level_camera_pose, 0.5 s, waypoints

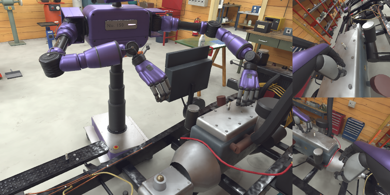R 122 658 1290, 24 95 19, 69 -3 -72, 66, tips 26 36 218, 37 128 220, 7 128 219, -22 129 212, -48 132 191. L 728 783 1447, 0 100 1, 30 -1 95, 13, tips 26 -60 218, 36 -99 220, 7 -100 220, -22 -101 212, -48 -104 191. Camera 1677, 2 47 88, 100 -5 0
R530664573524595519569497428066t500500500i500500500m500500500r500500500l500500500 L682696612500600501530499595013t500500500i500500500m500500500r500500500l500500500

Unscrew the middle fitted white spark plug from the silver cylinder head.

Rt500499500i500499500 L682695612500600501487499599000t502473492i499511496m501509496r500507500l500507500
